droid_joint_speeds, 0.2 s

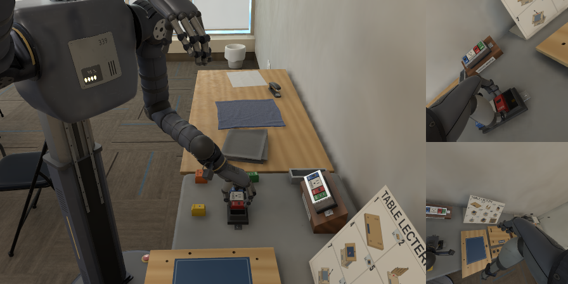R joints 128 12 -83 115 -86 96 -76, 370 47 1311, 0 0 -100, 100 0 0, 96, tips 15 -12 123, 21 106 124, 4 106 125, -13 107 122, -28 104 102. L joints -16 12 -17 111 -26 -73 61, 383 234 792, 0 1 -100, -80 -60 -1, 37, tips 15 -21 124, 23 -73 126, 6 -73 126, -10 -40 65, -21 -39 58. Torso joints 810. Base. Camera 869 -493 1517, -54 68 -50, 79 61 -2

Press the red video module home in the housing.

[0.00, 0.00, 0.00, 0.00, 0.00, 0.00, 0.00, 0.00, 0.000, 0.000, 0.000, 0.000, 0.000, 0.000, 0.000, 0.000, 0.000, 0.000, 0.000, 0.000, 0.000, 0.000, 0.000, 0.01, 0.00, 0.01, 0.03, 0.01, -0.03, -0.02, 0.79, 0.000, -0.005, 0.000, 0.000, 0.000, 0.000, 0.000, 0.006, -0.003, 0.000, 0.000, 0.000, -0.001, 0.000, -0.005, 0.000, 0.000, 0.000, 0.00]
